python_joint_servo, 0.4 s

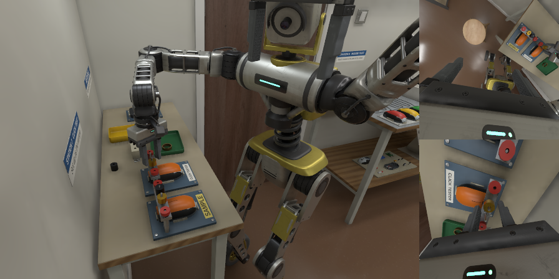R joints 93 45 -98 107 -89 84 141, 428 -175 105, 0 1 -100, 98 18 0, 39. L joints -24 147 57 78 139 -111 37, 382 223 475, 0 0 -100, 0 -100 0, 110. Torso joints 430. Base. Camera 698 435 555, -55 -66 -51, -78 63 1
right.servo_j([1.624, 0.788, -1.704, 1.862, -1.556, 1.459, 2.465])
right.gripper.move(0.039)
left.servo_j([-0.414, 2.561, 0.990, 1.353, 2.426, -1.939, 0.650])
left.gripper.move(0.110)
torso.move(0.430)
base.move(0.000, 0.000, 0.000)

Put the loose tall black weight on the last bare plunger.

right.servo_j([1.712, 0.816, -1.641, 1.836, -1.465, 1.566, 2.474])
right.gripper.move(0.041)
left.servo_j([-0.414, 2.563, 0.990, 1.352, 2.427, -1.939, 0.651])
